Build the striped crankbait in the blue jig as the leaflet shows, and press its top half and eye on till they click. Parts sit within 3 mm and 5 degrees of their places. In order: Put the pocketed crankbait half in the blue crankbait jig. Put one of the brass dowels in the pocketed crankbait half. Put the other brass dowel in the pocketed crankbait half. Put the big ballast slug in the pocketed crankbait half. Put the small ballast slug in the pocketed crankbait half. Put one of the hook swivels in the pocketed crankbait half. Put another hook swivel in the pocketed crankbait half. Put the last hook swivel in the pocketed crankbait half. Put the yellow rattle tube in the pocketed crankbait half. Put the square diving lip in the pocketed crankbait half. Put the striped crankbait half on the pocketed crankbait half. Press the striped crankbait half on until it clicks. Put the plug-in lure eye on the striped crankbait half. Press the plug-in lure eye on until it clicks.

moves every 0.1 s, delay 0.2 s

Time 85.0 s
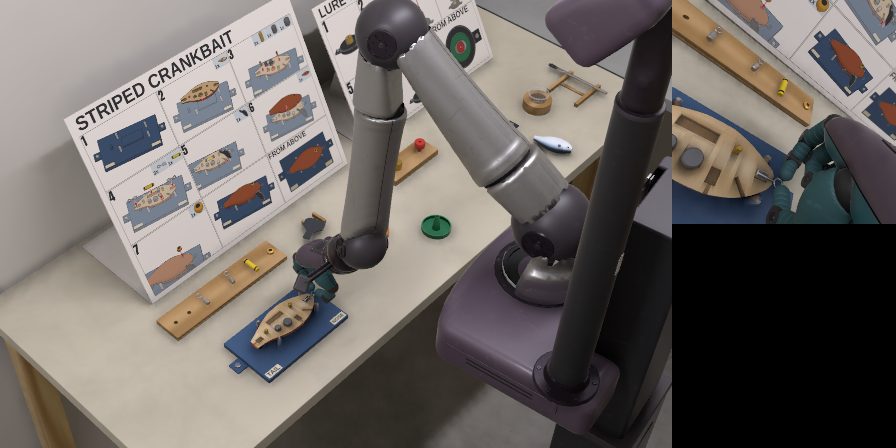C545 R497841545505600503435501576006t518530607i518558607m506544565r490542557l478541552e524703542

Rm500500506r500499505l501498504
R502499499t500501500m500501505r500500504
R503498498m500500502r500501503l500500502
R503494498m500500502r500500502l500500502
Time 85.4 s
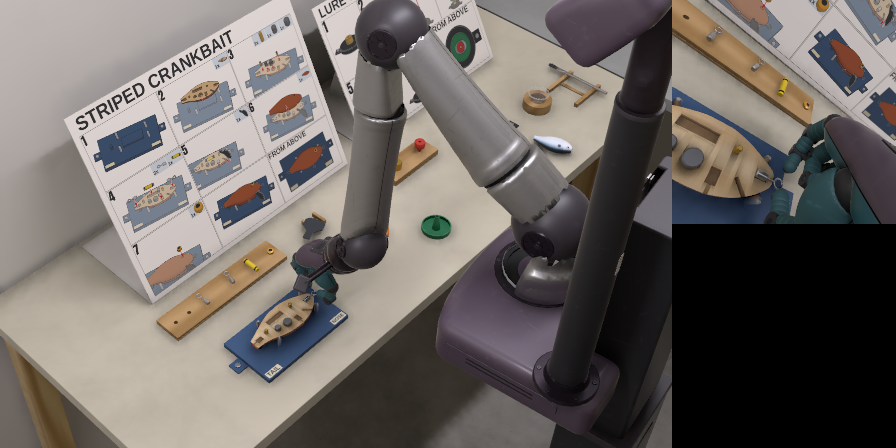C545 R497841545505600503435501576008t518530606i518563607m506543572r490540563l479540557e524703542

R503490499r500500502
R502486500
R502485500
R501487500
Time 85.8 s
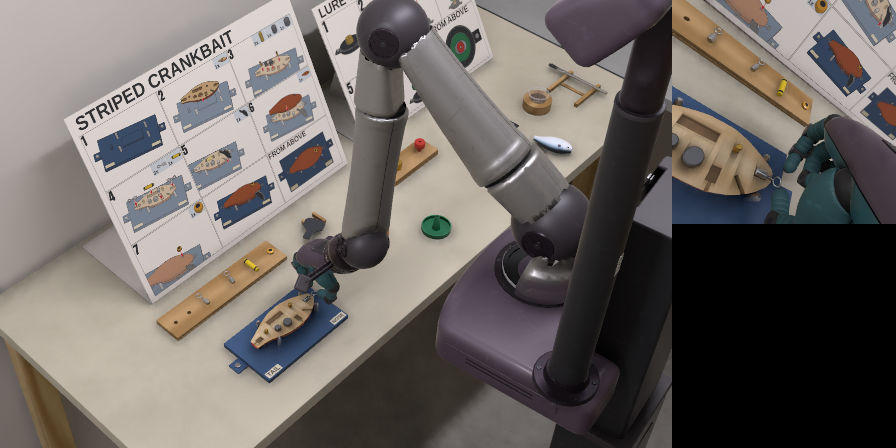C545 R497839545505600503435501576008t518530606i518563607m507543574r490540565l479539559e526701541

hold
hold
hold
hold
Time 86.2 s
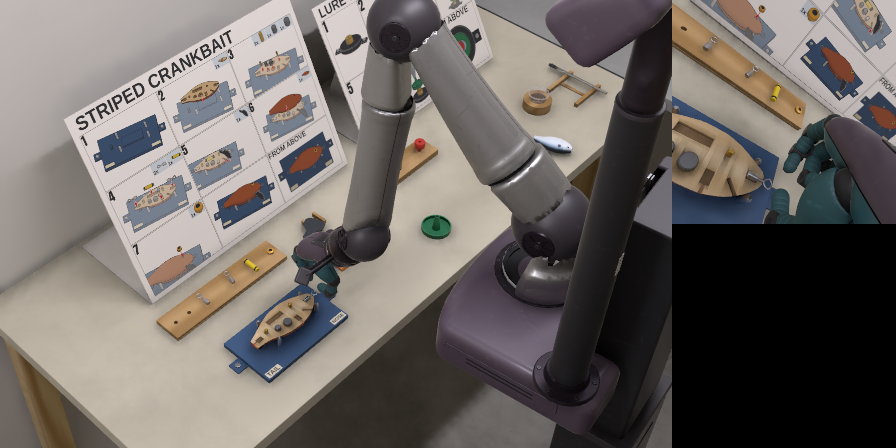C545 R497835544505600503435501576008t518530606i518563607m507543574r490540566l479539559e528698540

R500495500500505500500t500501500
R496492501499512501500t500503499i500497499m500500499r500500499l500500499
R488491503499521501500t500501500i500499500m500500501r499500500l500499500
R479492505499529501500t500502499i500498499m500500499r500500499l501500500
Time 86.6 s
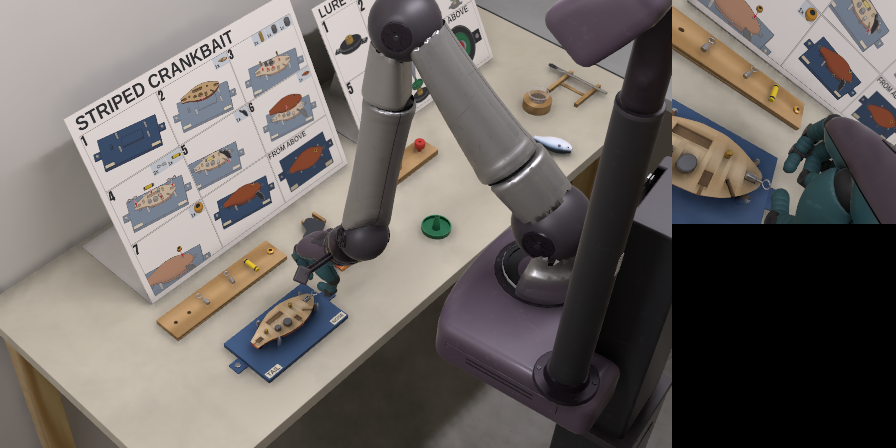C545 R497834545505600502439501579007t518531606i518563607m507543574r490540566l478539559e528697538

R471495507499536501500t500499501i500501501m500500501r500500501
R466496506499540501500e484513495
R464498506499542501500
R465498506499543501500
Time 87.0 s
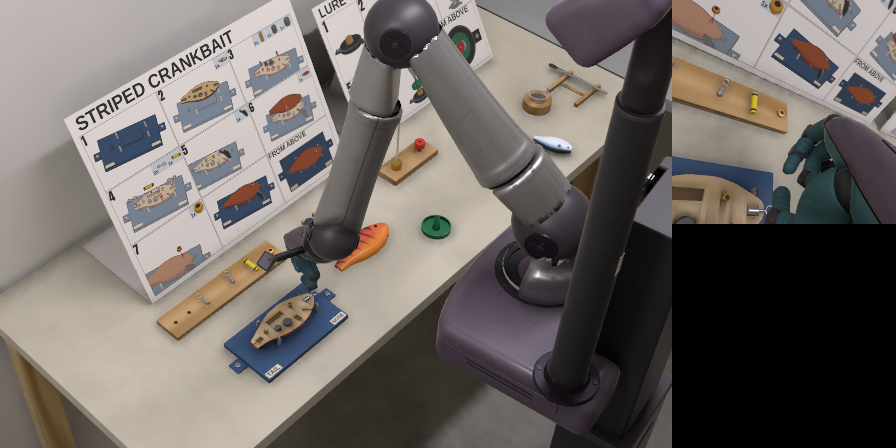C545 R488832547504600500470501595006t518532607i518562608m507543574r490540566l479539559e525698534

R465499505499544501500
R465500505499544501500
R465501505499544501500
R465502506499544502500
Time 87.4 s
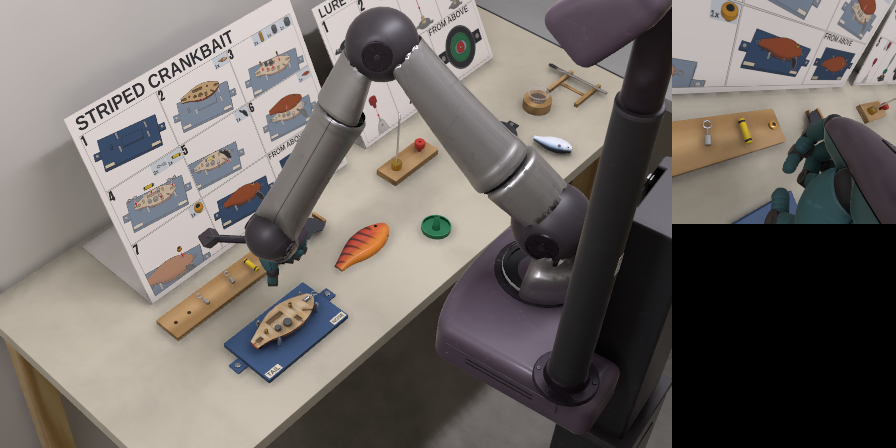C545 R476832549502600498517502599007t518531607i518563608m507543574r490540566l479539559e519705536

R465503507499543502500
R467504506500542502500
R471505505500536501500
R477507504500530501500
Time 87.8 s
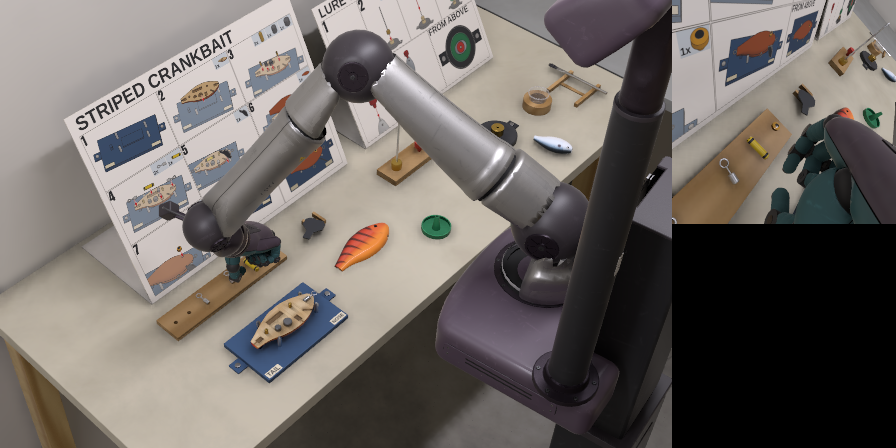C545 R465833551499600497561503580007t518531607i518563608m507543574r490540566l479539559e511717538

R485507503500523501500
R492508502500516501500
R497507501500510501500
R499506501500506501500
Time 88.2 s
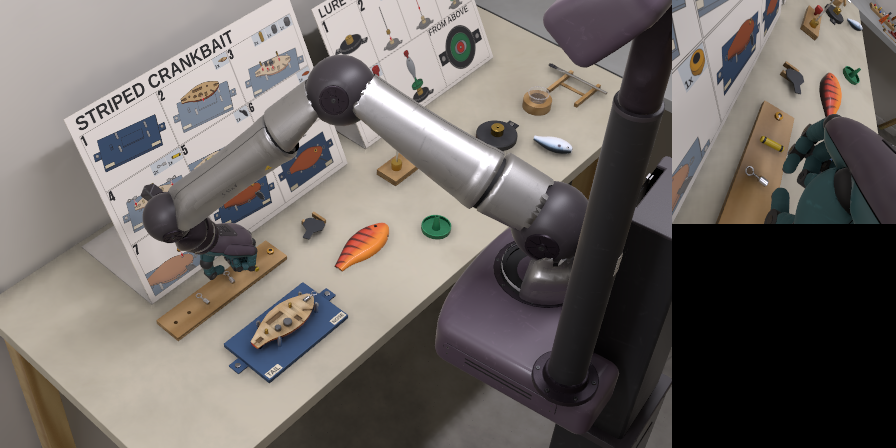C545 R458835552498600498581503559007t518531607i518563608m507543574r490540566l479539559e507727539

R500504501
hold
hold
hold
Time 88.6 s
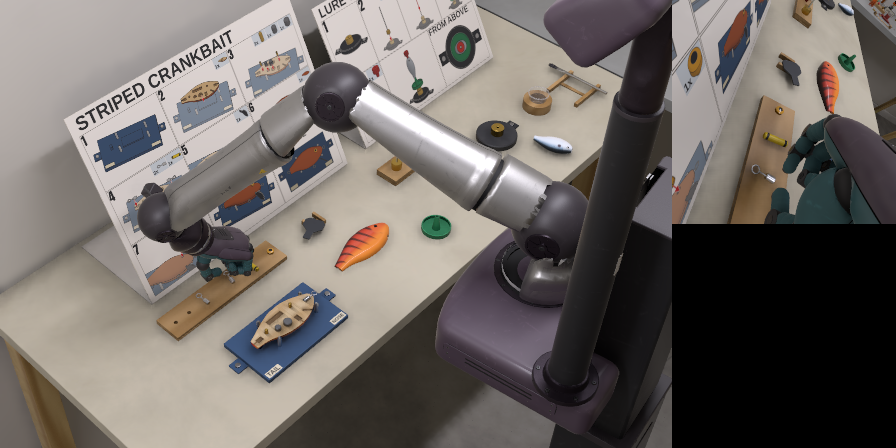C545 R458837552497600498584504555007t518531607i518563608m507543574r490540566l479539559e506729539

hold
R504506502
R507513503
R508517504
R507517503
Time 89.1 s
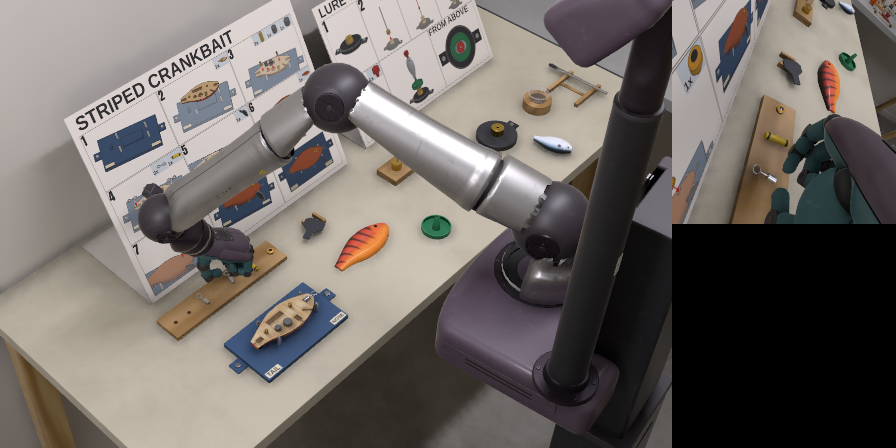C545 R458839552497600498584504554007t518531607i518563608m507543574r490540566l479539559e506730540

R505513502
R504510501500500499500
hold
hold
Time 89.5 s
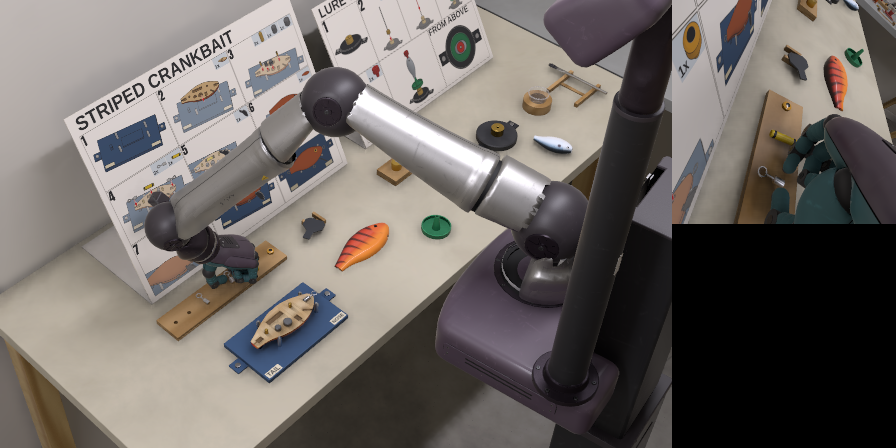C545 R460844553497600498584504555007t518531607i518563608m507543574r490540566l479539559e505732540

hold
hold
Rt500505500i501495500
hold
Ri500495500
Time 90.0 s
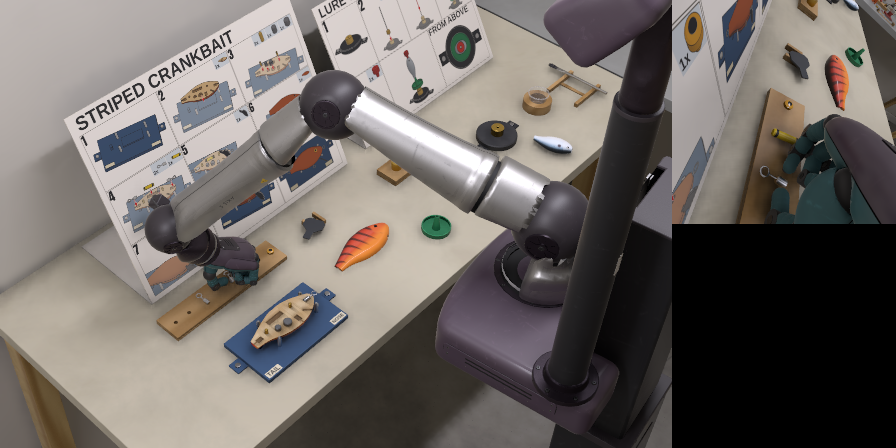C545 R460845553498600498584503555003t518534607i519560608m507543574r490540566l479539559e505733540

Ri500495500
Ri500495500
Rt500501499i501495499
Rt500499499i500499499
